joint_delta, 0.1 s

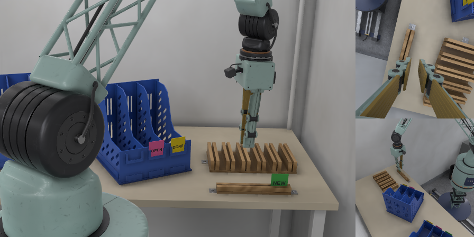R joints 92 40 108 2 33 -137, 9 -733 158, 2 1 -100, 69 -73 1, 20. Torso joints 219. Base. Camera -585 537 693, 52 -79 -33, -83 -56 3

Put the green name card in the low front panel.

R538518483485492519500 B500500500
